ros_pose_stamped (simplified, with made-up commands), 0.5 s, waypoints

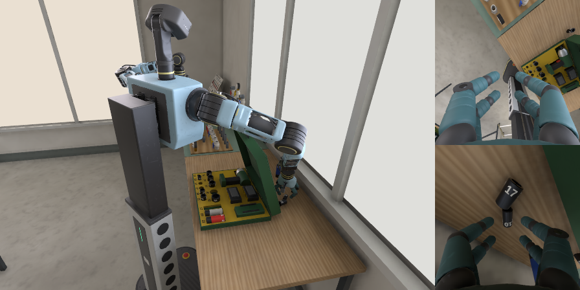R 483 -336 46, 29 9 -95, -29 96 0, 42, tips 18 -29 131, 19 29 131, -19 29 131, -19 -29 131. L 331 300 437, 0 0 -100, 34 -94 0, 24, tips 19 20 131, 19 -20 131, -19 -20 131, -19 20 131. Base. Camera -451 -783 812, 63 64 -45, 71 -70 -1
right_pose: {position: {x: 0.4831, y: -0.3361, z: 0.0462}, orientation: {x: -0.146, y: 0.977, z: 0.025, w: 0.153}}
right_gripper: {position: 0.0423}
right_thumb: {thumb_x: 0.0182, thumb_y: -0.0292, thumb_z: 0.1307}
right_index: {index_x: 0.0186, index_y: 0.0293, index_z: 0.1310}
right_middle: {middle_x: -0.0186, middle_y: 0.0288, middle_z: 0.1309}
right_ring: {ring_x: -0.0186, ring_y: -0.0290, ring_z: 0.1310}
left_pose: {position: {x: 0.3307, y: 0.3002, z: 0.4373}, orientation: {x: -0.985, y: -0.173, z: 0.000, w: 0.000}}
left_gripper: {position: 0.0241}
left_thumb: {thumb_x: 0.0185, thumb_y: 0.0201, thumb_z: 0.1307}
left_index: {index_x: 0.0186, index_y: -0.0202, index_z: 0.1311}
left_middle: {middle_x: -0.0186, middle_y: -0.0202, middle_z: 0.1310}
left_ring: {ring_x: -0.0186, ring_y: 0.0201, ring_z: 0.1308}
base: {forward: 0.0000, left: 0.0000, turn_left: 0.000}

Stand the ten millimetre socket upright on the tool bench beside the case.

right_pose: {position: {x: 0.4843, y: -0.3359, z: 0.0243}, orientation: {x: -0.146, y: 0.977, z: 0.022, w: 0.156}}
right_index: {index_x: 0.0186, index_y: 0.0300, index_z: 0.1312}
right_middle: {middle_x: -0.0186, middle_y: 0.0282, middle_z: 0.1308}
left_pose: {position: {x: 0.3308, y: 0.3001, z: 0.4373}, orientation: {x: -0.985, y: -0.173, z: 0.000, w: 0.000}}
left_index: {index_x: 0.0186, index_y: -0.0207, index_z: 0.1308}
left_middle: {middle_x: -0.0186, middle_y: -0.0206, middle_z: 0.1308}
left_ring: {ring_x: -0.0186, ring_y: 0.0209, ring_z: 0.1303}
